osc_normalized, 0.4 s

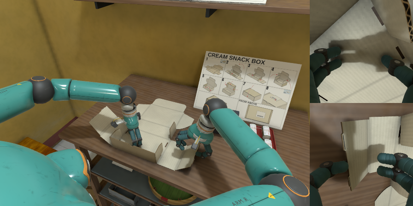R 500 -216 58, 0 27 -96, 2 96 27, 43, tips 0 -29 130, 12 32 130, -12 32 130. L 508 46 15, -1 0 -100, 66 75 -1, 66, tips 0 42 141, 12 -41 143, -12 -41 143. Base. Camera -14 -330 676, 72 36 -59, 42 -91 -4

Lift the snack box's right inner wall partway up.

[-0.001, -0.011, -0.027, 0.000, 0.000, 0.000, 0.28, 0.000, -0.019, 0.002, 0.000, 0.000, 0.000, 0.000, 0.000, 0.000, 0.000, 0.000, 0.000, 0.000, 0.000, 0.000, -0.06, 0.000, -0.006, 0.000, 0.000, 0.000, 0.000, 0.000, 0.000, 0.000, 0.000, 0.000, 0.000]
